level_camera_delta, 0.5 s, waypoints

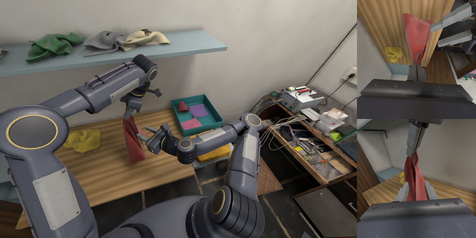R -155 469 354, -82 20 54, 55 0 83, 42. L -220 398 389, -48 87 -14, 29 1 -96, 2. Base. Camera 1571, 0 73 68, 100 0 0

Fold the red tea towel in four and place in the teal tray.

R472507515500503499500 L500500500 B500501500
